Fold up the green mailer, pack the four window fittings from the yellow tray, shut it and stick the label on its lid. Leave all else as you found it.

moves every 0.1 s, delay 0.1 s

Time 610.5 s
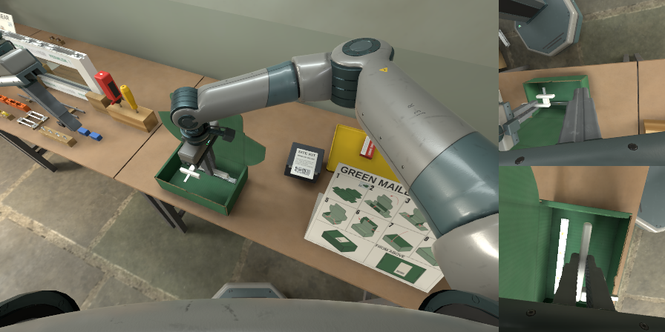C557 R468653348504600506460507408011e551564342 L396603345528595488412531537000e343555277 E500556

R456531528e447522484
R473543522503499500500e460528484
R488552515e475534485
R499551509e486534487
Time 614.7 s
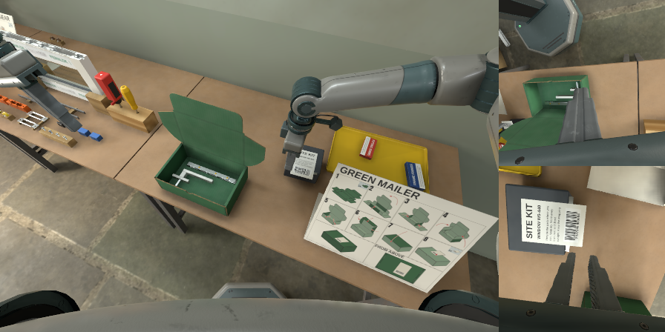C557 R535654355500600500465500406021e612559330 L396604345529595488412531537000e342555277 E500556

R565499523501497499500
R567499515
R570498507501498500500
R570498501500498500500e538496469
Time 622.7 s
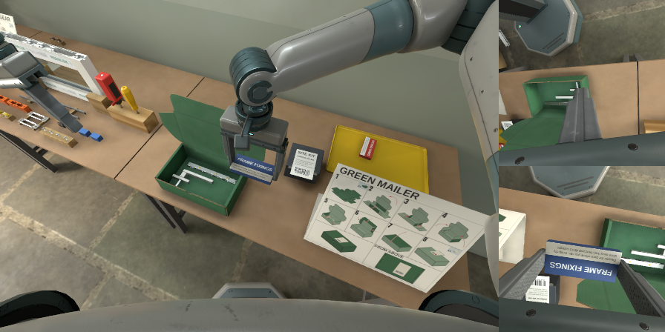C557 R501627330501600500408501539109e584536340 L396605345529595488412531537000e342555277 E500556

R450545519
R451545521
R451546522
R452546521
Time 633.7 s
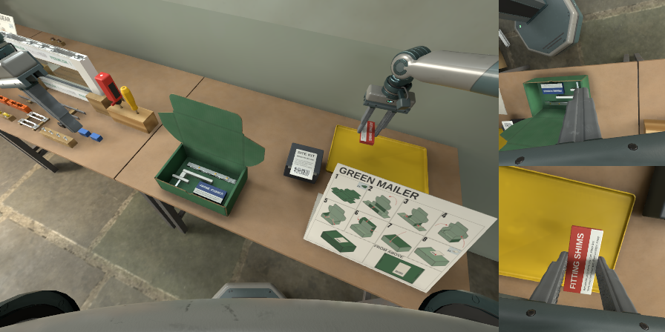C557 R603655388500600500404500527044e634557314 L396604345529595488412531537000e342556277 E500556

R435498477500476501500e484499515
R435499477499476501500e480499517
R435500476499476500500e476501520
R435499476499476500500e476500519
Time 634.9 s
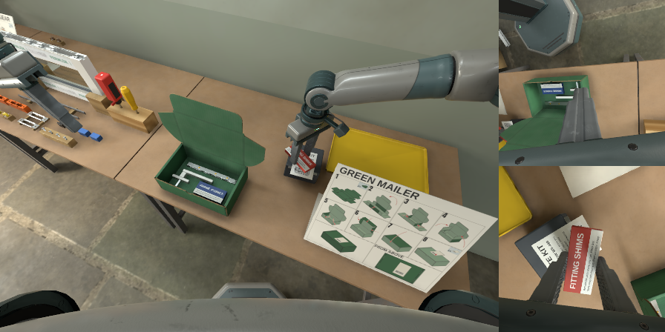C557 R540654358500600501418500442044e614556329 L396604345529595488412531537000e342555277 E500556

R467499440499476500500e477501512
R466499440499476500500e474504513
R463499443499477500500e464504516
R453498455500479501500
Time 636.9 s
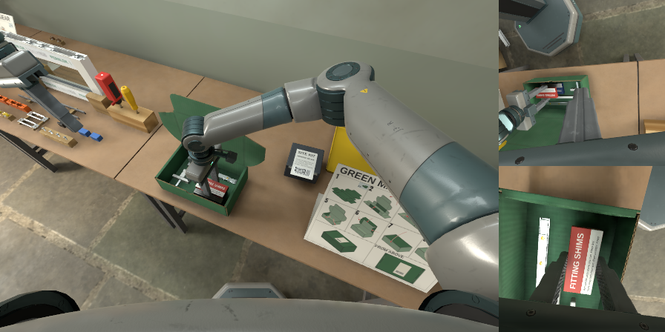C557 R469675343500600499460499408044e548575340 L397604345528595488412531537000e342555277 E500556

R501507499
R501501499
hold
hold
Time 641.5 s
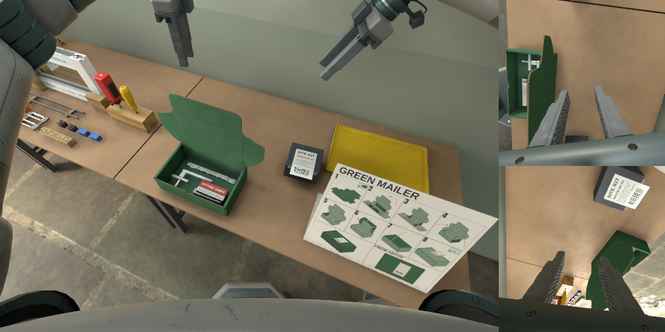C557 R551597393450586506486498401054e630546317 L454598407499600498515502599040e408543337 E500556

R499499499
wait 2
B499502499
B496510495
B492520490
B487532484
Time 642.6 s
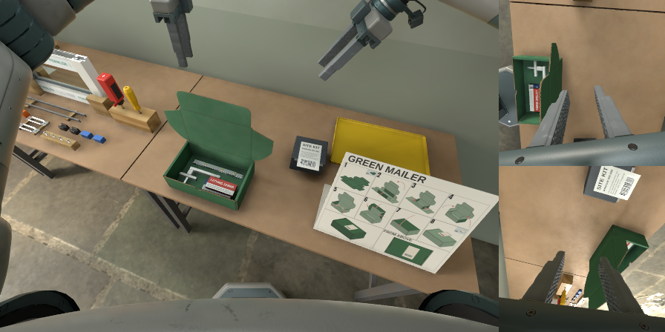C557 R550597393450586506486498401054e629545317 L454598407499600499515502599040e406543337 E500556

B476563468
B476564468
B476563469
B477560471
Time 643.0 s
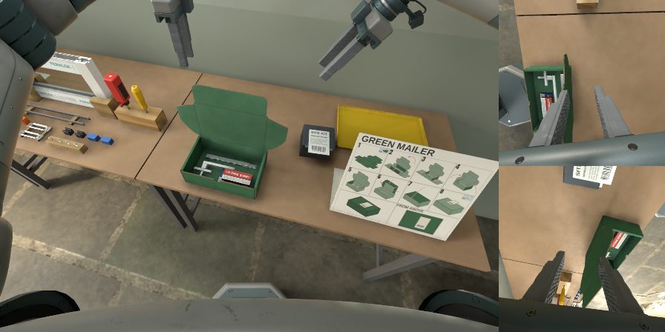C557 R551597393450586506486498401054e630546317 L454598407499600498514502599040e408543337 E500556

B479554473
B482547476
B485538481
B488529486
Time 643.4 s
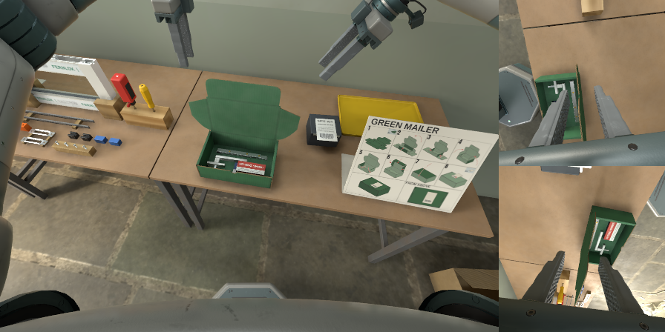C557 R551596393450587506486499401054e631546317 L455598407500600499515501599040e409544338 E500556

B493518491
hold
hold
hold
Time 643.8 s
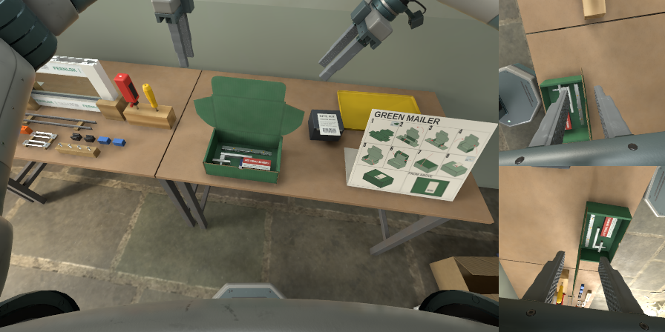C557 R551597393450587506486499401054e631546318 L455598407500600499515501599040e409544338 E500556

hold
hold
hold
hold
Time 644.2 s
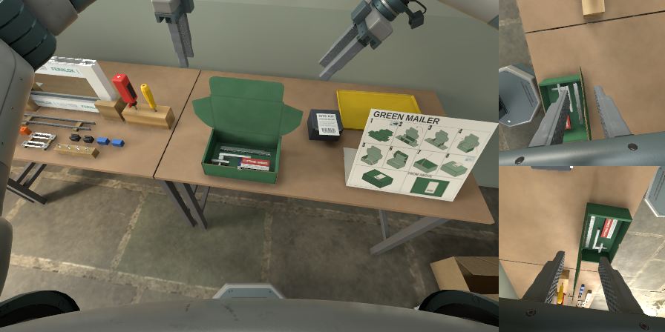C557 R551597393450586506486498401054e630546317 L454598407499600498515502599040e407543337 E500556

hold
hold
hold
hold
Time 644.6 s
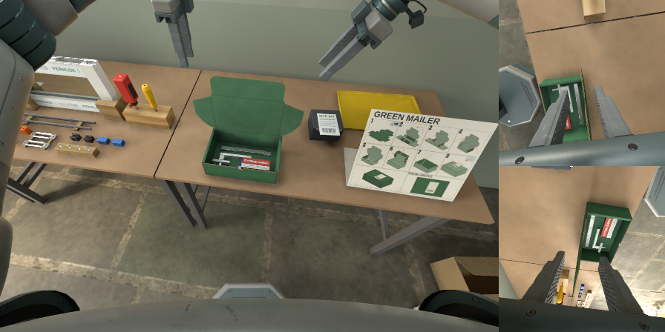C557 R551597393450586506486498401054e630546317 L454598407499600498515502599040e408543337 E500556

hold
R499502498500500500486 L499502498
R499519499 L500519499
R500539499 L500538499499500500500
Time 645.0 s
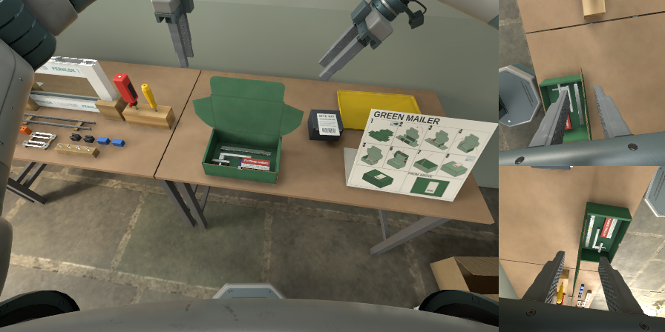C557 R551597393450586506486498401043e630546317 L454598407499600499515502599040e408544337 E500556

R500555499 L501553499
R500560499499500500500e496528503 L501556499
R499560498 L501552498
R497558498 L500547497500500500500
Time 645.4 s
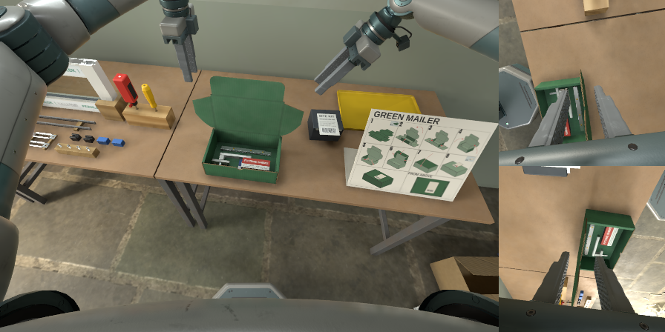C557 R551613393450586505486498401040e630554317 L455613407499600497515503599040e408552337 E500556

R492553497 L499544497e505523500
R487547499500501500500 L499543497e506521500
R482542500 L499543498
R479539501 L499540498
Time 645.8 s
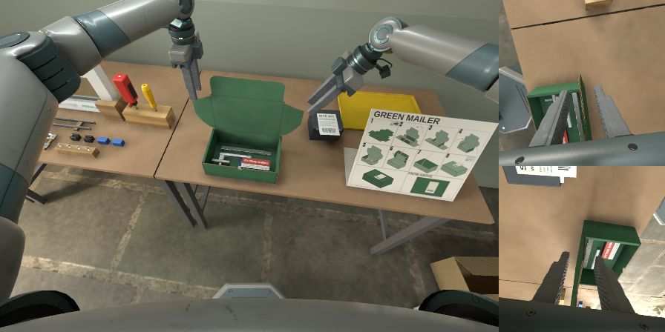C557 R549632393450586504486497401040e628563318 L455629407499600497514503599040e408560337 E500556

R477538501e479520512 L499529498
R478536501e479517512 L499514498
R484525500e484512509
Re491510504 L499499498
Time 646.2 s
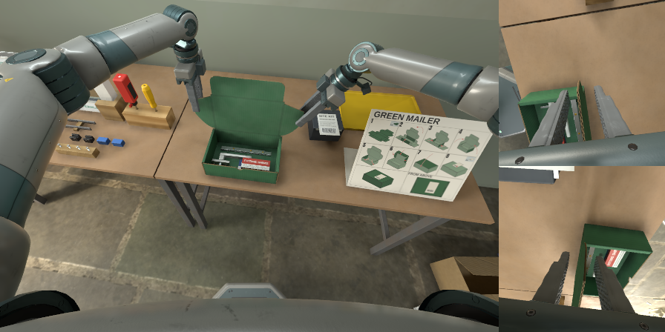C557 R542646393450586504485497401040e622570321 L455641406499600497515503599040e409566336 E500556

hold
hold
hold
hold
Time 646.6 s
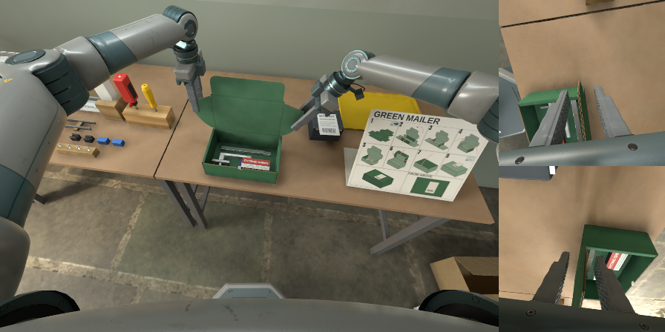C557 R540649393450586505485497401040e621571322 L455641406499600497515503599040e409566336 E500556

hold
R500499499500500500460 L500499499500500500460
hold
hold
hold
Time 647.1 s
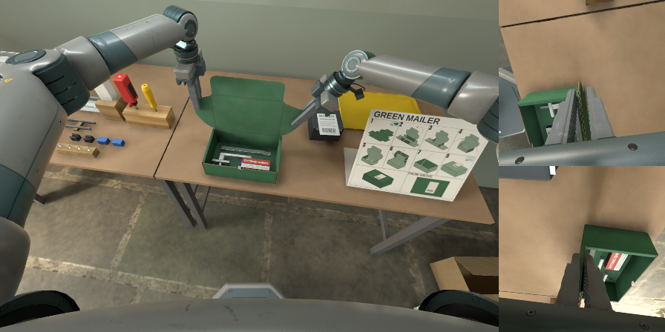C557 R540649393450586505485497401003e621572321 L455641406499600497515503599002e409566336 E500556

R499499497500505499500 L499499496500495500500
R498499494500514499500 L499499492500485500500
R497499490500524499500 L499498488501476500500
R495499487500531498500e516488490 L500498485501469500500
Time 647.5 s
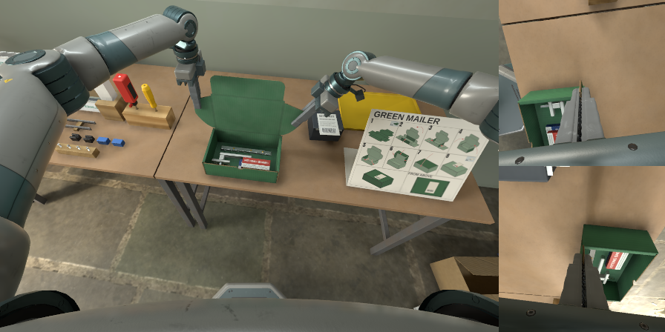C557 R540649393450587507480497402002e622571321 L455641405499600497509503600002e408567336 E500556

R494499485500533499500e512490493 L502498484500466501500
R492499485499534499500e506500495 L503498484500465501500
R491499486499534499500e499508499 L505498484499465501500
R489499487499535499500 L506498484500465501500
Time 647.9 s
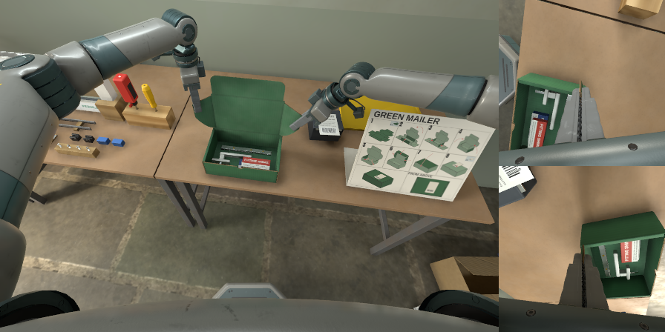C557 R538649389458587526445498417002e628568317 L456641401499600498471502596002e404568335 E500556

R488499489499535499500 L507498485500464501500
R487499490499535499500 L508498486500464501500e501503500
R486499492499535499500 L510498487500465501500e503501501
R486499494499535499500 L511499489500465501500
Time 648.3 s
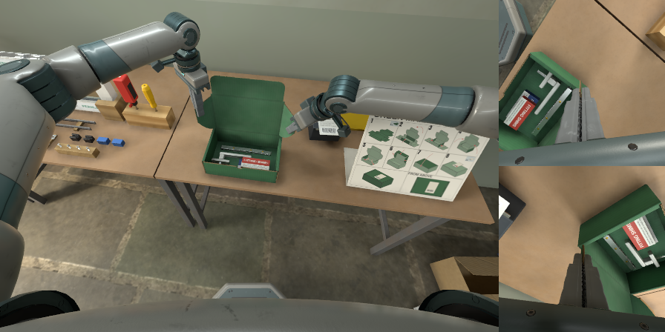C557 R535649385473587541416498446002e626572318 L458641396499600498435501576002e402569333 E500556

R486499495499535499500 L513498490500465501500
R485499496499534499500 L514498491500465501500
R485499497500534499500e455514522 L514499492500465500500
R485500497501533499500e453513521 L514499493502467500500
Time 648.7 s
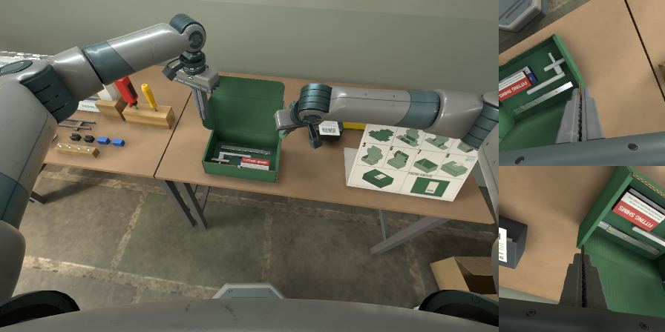C557 R530649384492588548401499486002e615578324 L462640393499600497409500542002e403570334 E500556

R486501497504530499500e455514517 L512501492504470499500
R488503495508526499500e461519511 L510503489508474498500
R490507492514520499500e468523505 L507507485515480497500
R492511488521514498500 L503512481522486495500
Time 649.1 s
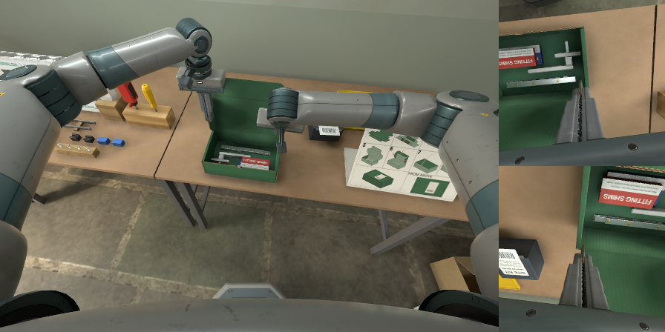C557 R526649383511585551403500522002e600583330 L467641390500600502400500507002e402572333 E500556

R495514486526507497500 L500515478526492495500
R497515485526502496500 L498517478527498495500
R499515487525498495500e489528491 L497518480525502497500
R501516488523496494500e491525491 L496518483524505499500
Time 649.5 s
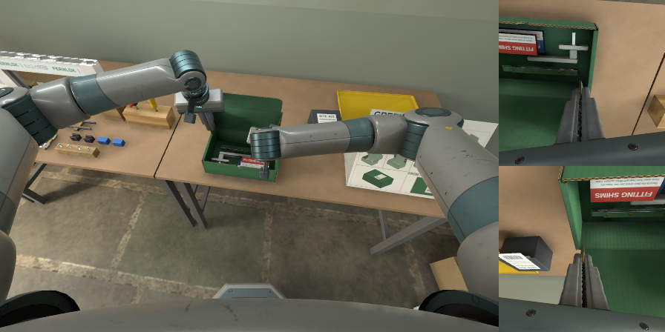C557 R524653380520567571406494533002e593593329 L467646384504595531400506495002e389579325 E500556

R503516490522493493500e493521492 L495519485523507501500
R504516490522491491500e494520491 L494519487523510503500
R504513492517491491500 L495515490518509504500
R503509494 L497509493511506503500
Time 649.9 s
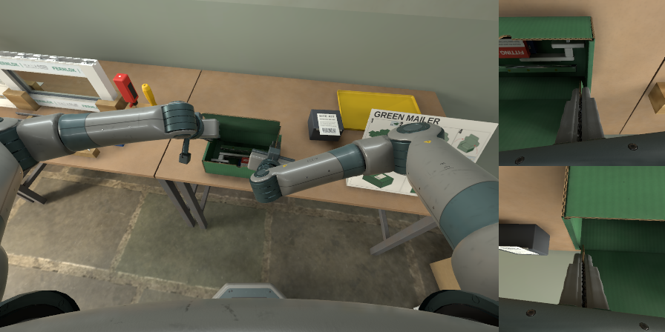C557 R524658377519543588403493524002e591601326 L466652379508582557400506505002e380588315 E500556

R502504497504498497500
hold
hold
R501501498500500500500
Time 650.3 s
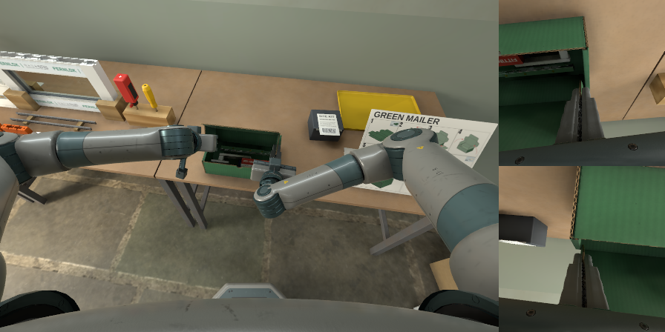C557 R525660376516534593402496518002e590603325 L464655378509576564401503510002e378592312 E500556

L500490492499500500540
L497474480499500500540e491486500
L489460473498505503539e481471498
L477454475497514508500
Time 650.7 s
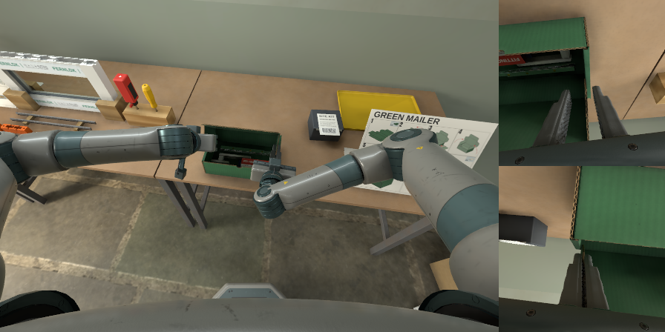C557 R525660376516534593402496518002e590603325 L464652376510576564401504510042e376590311 E500556

L468457484495524513500
L463461492493531516500
L468466501492535518500
L479471509492537519500
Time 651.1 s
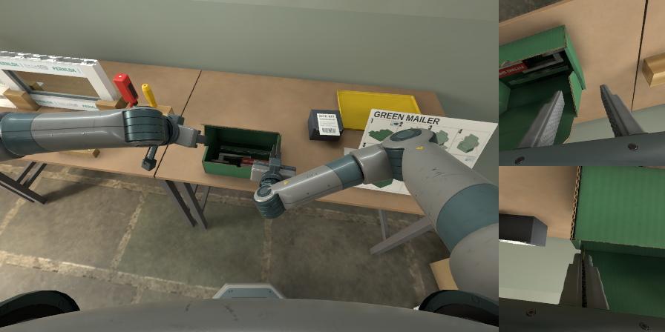C557 R525660376516534593402496518002e590603325 L455638369514580558406493533059e365574308 E500556

L493476517492538519500
L505479523492538519500
L512481527492538519500
L514481528492538519500
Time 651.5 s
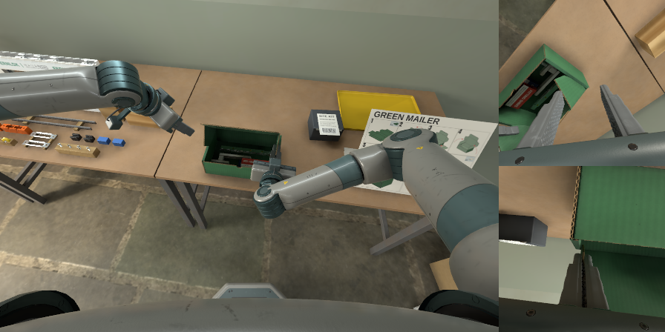C557 R525660376516534593402497518002e590603325 L450630374517589543433479571059e363559309 E500556

Re500500500 L516481528492538519500e542470537
L519481526492538519500
L530483519494534517500
L543486508495528515500
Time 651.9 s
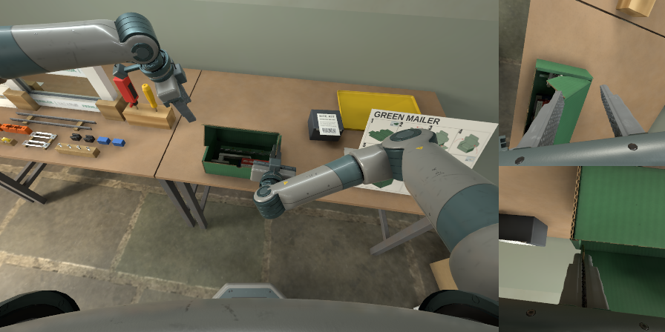C557 R525660376516534593402497518002e590603325 L455624384512596526476477594059e376549321 E500556

L554490497497521511500
L560492490498515508500e558490529
L552501480499510505500e546494521
L537514469499506504500e527503512
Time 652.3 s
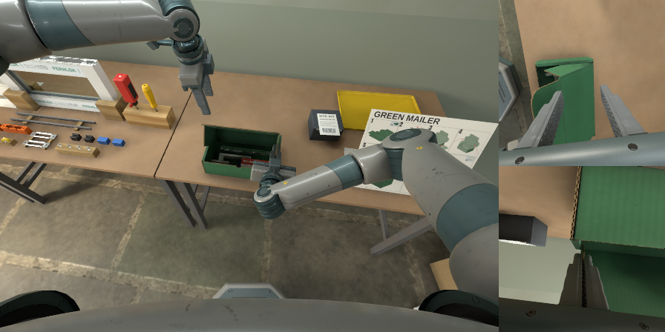C557 R524660376516534593402497518002e590603325 L471620385505598518507481598059e394544332 E500556

L519526463501504502500e508512504
L506531467504502500500
L500532477507501499500
L499536486508500498500
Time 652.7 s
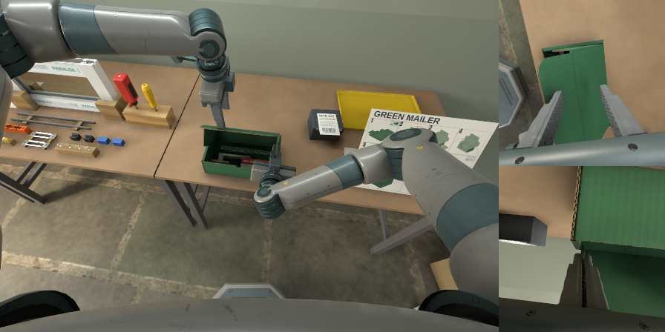C557 R524660376516533593402497518002e590603325 L481626376502598520514480597058e400545335 E500556

L500537495506500498500
L501533503
L502528508498500500500
L502524511492500501500
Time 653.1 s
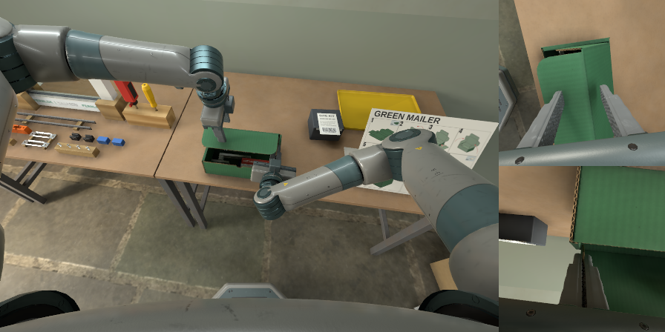C557 R525660376516532593402497518002e590603325 L481637373504596527514473595058e398552334 E500556

L502520513486499502500
L502517513482499503500
L502512510485500502500
L501507506491500501500
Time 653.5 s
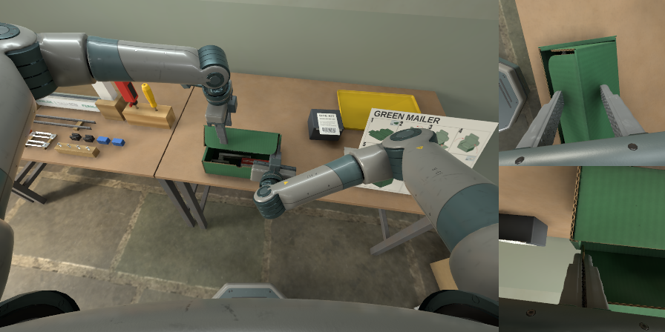C557 R525660376516533593402497518002e590603325 L481644377502599513514487598059e404556337 E500556

hold
hold
hold
R500500499499500500518
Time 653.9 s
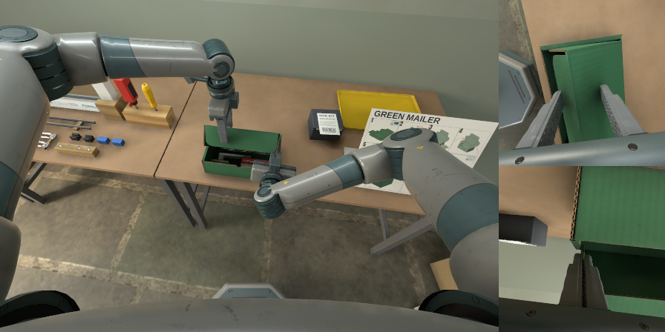C557 R525660376516533593402497518002e590603325 L482645378501600504514495599059e408557338 E500556

hold
hold
hold
R500498496
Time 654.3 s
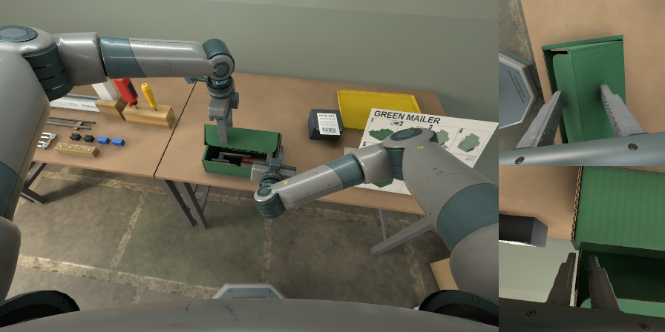C557 R525660376516534593402497518020e590603325 L482645378501600505514495599059e408557337 E500556

R496491479e497501499
R494484460e494505497
R500479451e502508493
R513478455e518515484 L499501500502500500500
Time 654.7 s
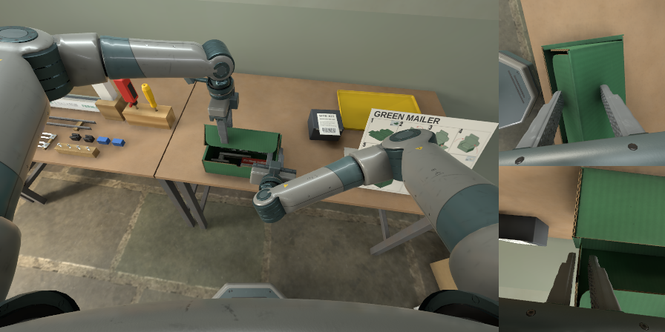C557 R524658370516534593402497518020e589604324 L482646378501600505514495599059e408558337 E500556

R534481472e544515473 L499507497507500499500
R551484488e564510464 L498513493514500499500
R563486499 L497519489520499498500
R563487502 L497521488523500497500
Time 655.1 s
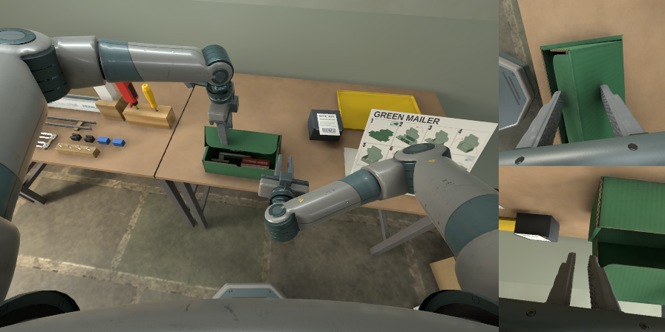C557 R532652359516535592402497518020e601608317 L482647378501599511514489598059e406558337 E500556

R544491501 L497523488523500496500e483520491
R522494500 L498523490523500496500
R505498500 L498523491521500496500
L498521493519500496500
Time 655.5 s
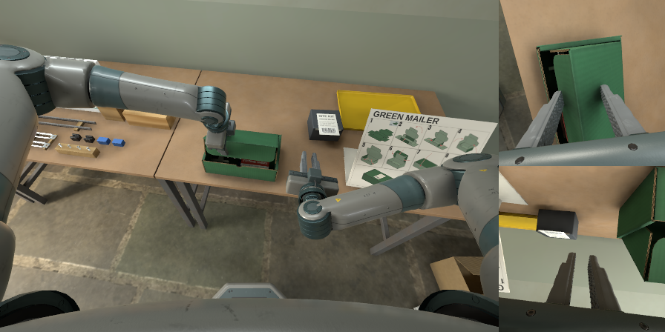C557 R548649359516534593402497518020e618604309 L480655374504592538513462591059e398564334 E500556

L499515495513500497500
hold
hold
hold
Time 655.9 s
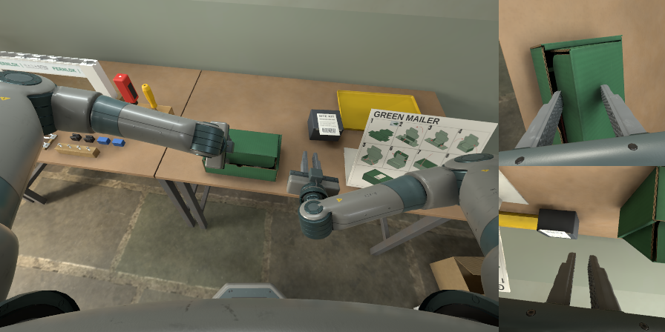C557 R549649359516534593402497518020e619604309 L481660372508584554512445583060e397573331 E500556

hold
hold
R500499499
R501499499
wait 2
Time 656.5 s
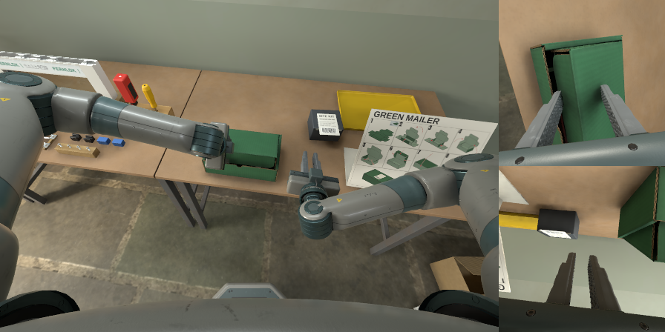C557 R549649359516534593402497518020e619604309 L481660372508584554512445583060e396573331 E500556

hold
R505495504497493491506 L499501498493500501506
R509490510493486482500e519464508 L499503496486500502500
R514486515491481475500e526449509 L499503495480500503500
R515487515490480473500e526444509 L499503494478500504500
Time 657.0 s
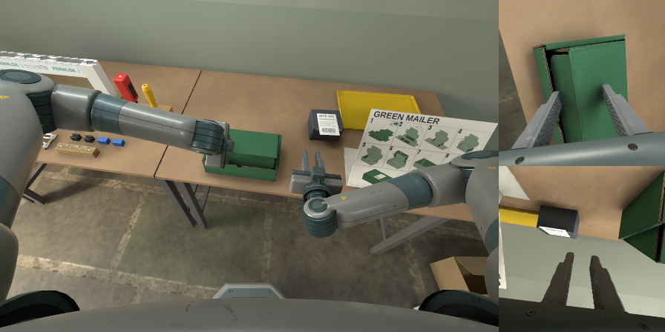C557 R550648361513536592401506512026e622599310 L481661372507587549512451586066e397571332 E500556

R515488515489480472500 L498503493477500504500
R515489515489480472500 L499503494476499503500
R516491516489480472500 L499504494476499503500
R518493516489481472500 L499505495477499503500
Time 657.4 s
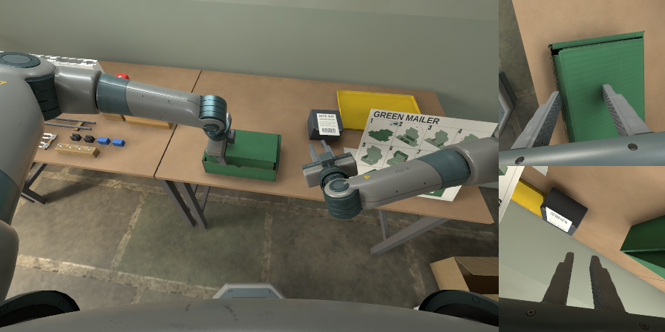C557 R555644366504544590408538486026e630581312 L480662370503597524514475596066e401566334 E500556

R519496517489481472500e518460494 L499506496480500503500
R521498519489480473500e515463492 L499508497483500502500
R522502520489480473500e516472489 L499509498486500502500
R523504521490480473500e512474492 L500512498489500502500
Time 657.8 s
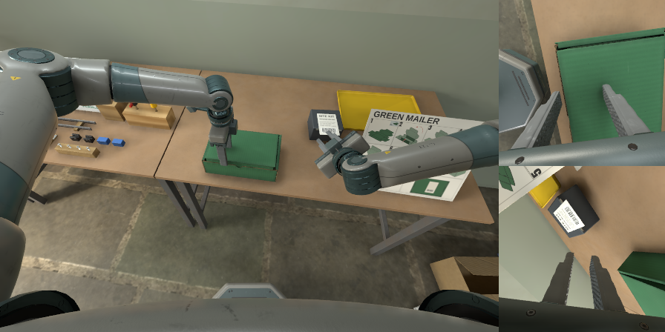C557 R562643373500554584432561461026e636566310 L480663369500600500514500599066e407566337 E500556

R524507522490480472500e508481494
R525508524490480472500e506483496 L499511498
R526509524489480472500e503486499 L499497498497500500500e503498501
R524509522490481474500e499487502 L498479498e499486502
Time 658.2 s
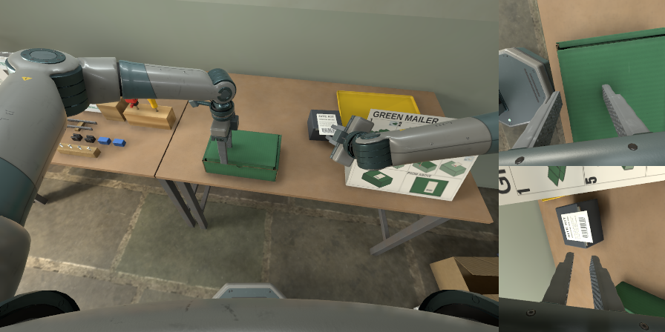C556 R570645381501564577466573440026e640559309 L480663371499600493514508599065e410566339 E500556

R517504515493487482500e498490503 L493464502498500500500
R508500505496493490500e497496503 L485453508501500500500
Re498499502 L473460515504500499500
L463473522505500499500
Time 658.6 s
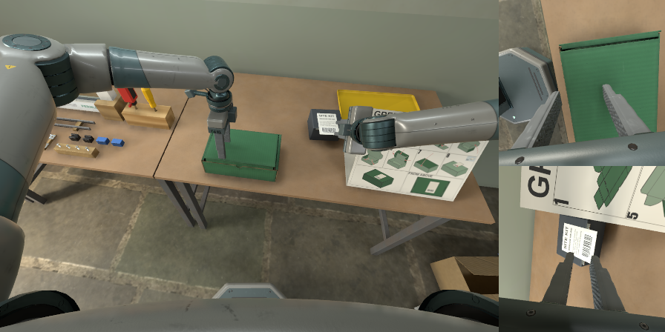C557 R577647386504571571495571430026e640555306 L478653370499600491514509599066e407559337 E500556

L457485528506500499500
L458490530506500499500
L470494521505500500500
hold
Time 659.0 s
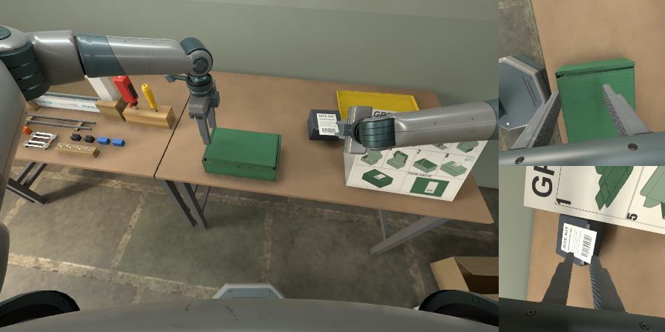C557 R577647386504571570496571429026e640555307 L466646379500600498514502599066e398555334 E500556

hold
hold
hold
L517507494
